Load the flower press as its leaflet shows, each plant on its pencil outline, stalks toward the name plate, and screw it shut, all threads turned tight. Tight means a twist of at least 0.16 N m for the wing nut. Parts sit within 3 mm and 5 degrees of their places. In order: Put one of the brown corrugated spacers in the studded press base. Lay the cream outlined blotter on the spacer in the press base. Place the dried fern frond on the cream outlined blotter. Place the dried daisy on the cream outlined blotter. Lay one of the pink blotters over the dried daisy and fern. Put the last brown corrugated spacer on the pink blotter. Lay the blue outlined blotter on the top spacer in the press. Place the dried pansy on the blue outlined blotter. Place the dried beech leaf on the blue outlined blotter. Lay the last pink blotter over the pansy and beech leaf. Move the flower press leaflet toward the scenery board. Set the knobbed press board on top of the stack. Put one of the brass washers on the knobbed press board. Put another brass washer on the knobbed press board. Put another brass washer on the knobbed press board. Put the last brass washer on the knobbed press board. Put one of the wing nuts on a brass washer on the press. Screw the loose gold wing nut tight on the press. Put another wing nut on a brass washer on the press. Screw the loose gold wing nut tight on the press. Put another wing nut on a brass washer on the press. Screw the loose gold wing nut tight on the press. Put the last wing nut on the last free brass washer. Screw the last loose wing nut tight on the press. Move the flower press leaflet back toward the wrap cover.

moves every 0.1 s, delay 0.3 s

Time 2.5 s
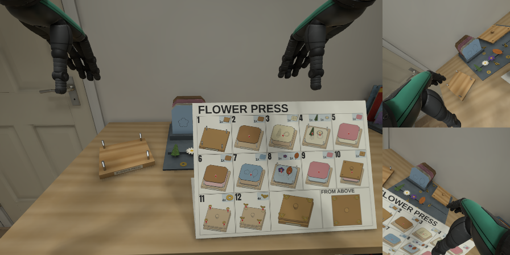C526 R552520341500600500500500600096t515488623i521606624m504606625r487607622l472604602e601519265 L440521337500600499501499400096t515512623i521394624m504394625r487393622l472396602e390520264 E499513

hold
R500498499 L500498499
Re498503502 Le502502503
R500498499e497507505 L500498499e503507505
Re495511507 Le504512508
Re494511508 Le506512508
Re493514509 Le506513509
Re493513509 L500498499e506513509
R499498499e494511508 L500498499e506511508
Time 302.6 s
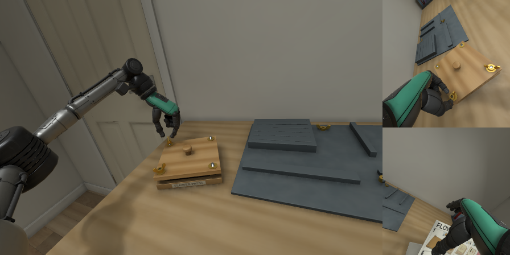C525 R610501233526591533556458571096t515488623i521606624m504606625r487607622l472604602e595533146 L463563377479598498403479492009t515470624i516436625m507457574r490459566l479460560e406533311 E539511

L498499501500439499500
L498500501500439500500e500497499
L497500500500439500500
L497499500500439500500
Re499501500 L497501499499439500500e517490510
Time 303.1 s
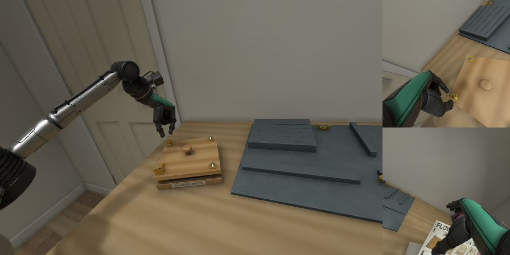C525 R610501233526591533556458571096t515488623i521606624m504606625r487607622l472604602e595532145 L463562377492598481459479411009t515471624i516436625m507457574r490459566l479460560e400535308 E539511

L499502499499439500500
L498503498499439501500
L498508497499451501500
L499515498499473501500
L500516500499504500500
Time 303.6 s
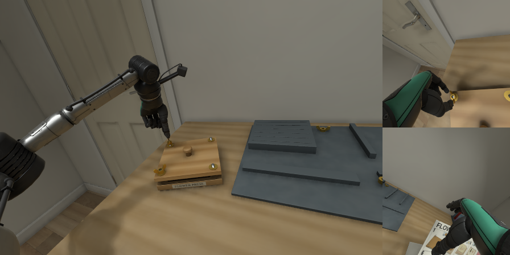C525 R610502233526591533556458571096t515488623i521606624m504606625r487607622l472604602e595533145 L463563377513598484556479420009t515471624i516436625m507457574r490459566l479460560e408532312 E539511

L501510501499534500500
L501502502500553500500
L502499501501560501500
L502499500501562501500
L503499500500562500500i499500500
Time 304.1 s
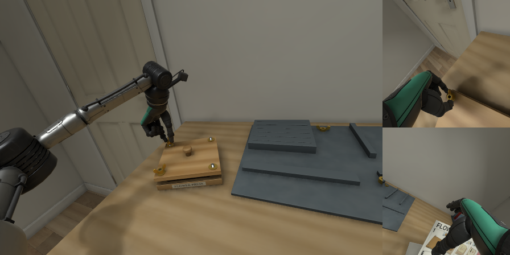C525 R610502233526591533556458571096t515488623i521606624m504606625r487607622l472604602e595533145 L463569377513598483560479423010t516471624i516436625m507457574r490459566l479460560e406534311 E539511

L503499500500562500500t498500500
L502499499500562499500e494500496
Re502502503 L502499498501562499500
Re501502504 L502499498501561499500t497499500i500501500e506495504
L502501498500561500500
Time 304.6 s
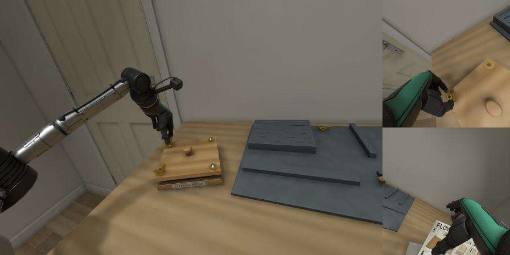C525 R610502233526591533556458571096t515488623i521606624m504606625r487607622l472604602e595533145 L463569377491598480463478410010t516471624i515435625m507457574r490459566l479460560e400537307 E539511

L502497498500561500500
L501500497500562500500
L501500497500562499500
L500501497500562500500e532492517
L500501497500561500500t498498499
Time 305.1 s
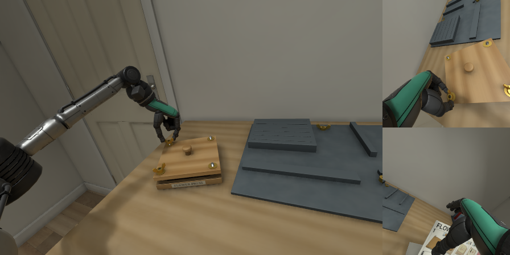C525 R610501233526591533556458571096t515488623i521606624m504606625r487607622l472604602e595533146 L463568377479598497403478486011t515472625i515436626m507457574r490459566l479460560e406534312 E539511

L500497498499536500500
L501494500499491500500
L501490502499454500500t498497499
L500488503499439500500e469502485
L500489502499437500500t501500500e470503484
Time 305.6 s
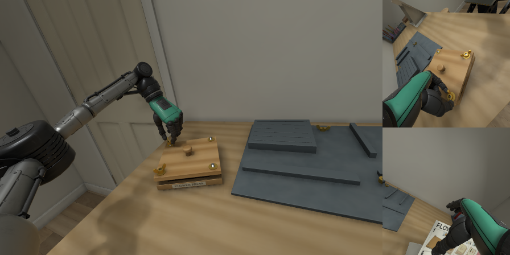C525 R610502233526591533556458571096t515488623i521606624m504606625r487607622l472604602e595533145 L463568376485598514425479563010t515471624i515436626m507457574r490459566l479460560e416532317 E539511

L500492502500436500500e473505483
L499496502500436499500t502501501e477507485
L498497503500437499500e481506487
L497498502500437499500
L497499501500437500500
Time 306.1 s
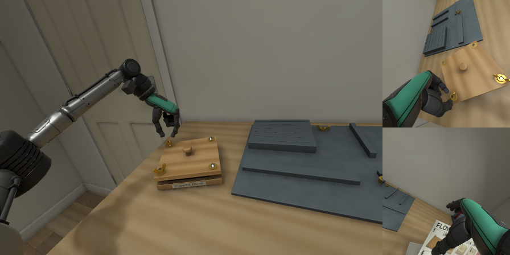C525 R610502233526591533556458571096t515488623i521606624m504606625r487607622l472604602e595533146 L463563377479598493408478468009t514470624i515436626m507457574r490459566l479460560e403534310 E539511

L498500501500437500500
L498500500500437500500e508494505
L498500500500437500500
Re498499498 L497500499500437500500e518487511
Re501502502 L497502498499437500500
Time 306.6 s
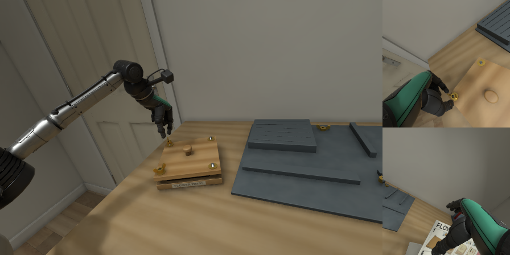C525 R610502233526591533556458571096t515488623i521606624m504606625r487607622l472604602e595533145 L463563377497598479485479403009t515470625i515436626m507457574r490459566l479460560e401534308 E539511

L498503497499436500500e527488514
L499509497498449501500
L500514499499473501500
L499516499
L499509499
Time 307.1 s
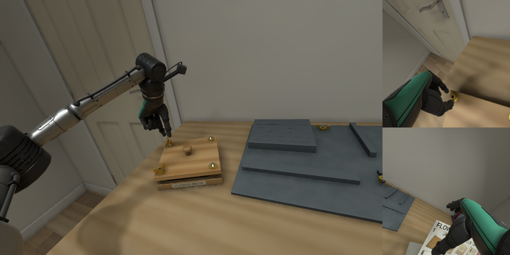C525 R610501233526591533556458571096t515488623i521606624m504606625r487607622l472604602e595532145 L462563377518598488578479441009t515470625i515436626m507457574r490459566l479460560e411529314 E539511

hold
hold
hold
hold
hold
hold
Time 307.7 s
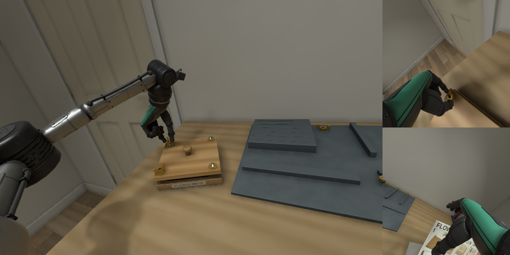C525 R610502233526591533556458571096t515488623i521606624m504606625r487607622l472604602e595532145 L462568377518598490585479452009t515470625i515436626m507457574r490459566l479460560e412530314 E539511

hold
L500499500500523500500
L501499501500548500500
L501499502500562500500
L501499501501563500500
L502499501501563500500t498500500
L503499500501564500500t497500499
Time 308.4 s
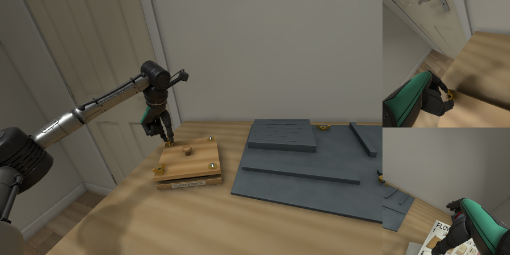C525 R610502233526591533556458571096t515488623i521606624m504606625r487607622l472604602e595532145 L462568377511598481551478417010t517471625i515436626m507457574r490459566l479460560e406533311 E539511

L503499500501564500500
L502499499501564499500e495501497
Re501501501 L502499499500563499500
L502499498500563499500t497499500e508495507
L502501498500564500500
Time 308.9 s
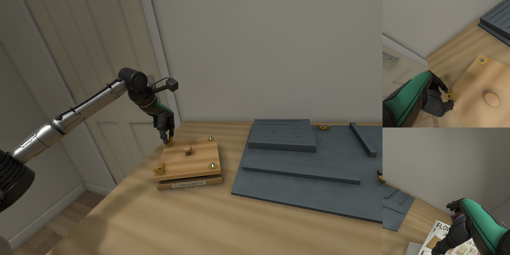C525 R610502233526591533556458571096t515488623i521606624m504606625r487607622l472604602e595533145 L463568377488598482450478416010t516471624i515436626m507457574r490459566l479460560e399537307 E539511

L502499498501564499500
L501501497500563500500i500501499e526492516
L500500497500563500500
L500500497500563500500
L500500497499556500500e532492514
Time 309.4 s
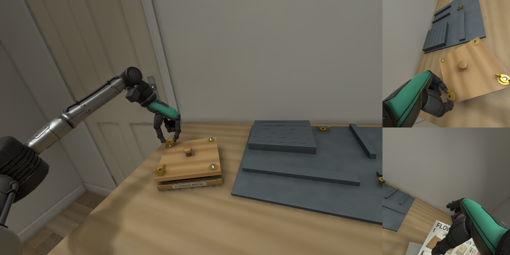C525 R610502233526591533556458571096t515488623i521606624m504606625r487607622l472604602e595533145 L464569377479598501402479505011t514472624i515436625m507457574r490459566l479460560e408535313 E539511

L501496499499516500500t499498499
L501491501499471501500
L500488502500443500500t500497499
L499488502500437500500t501499500i500499501
L499491502500436499500t501501501e471505483
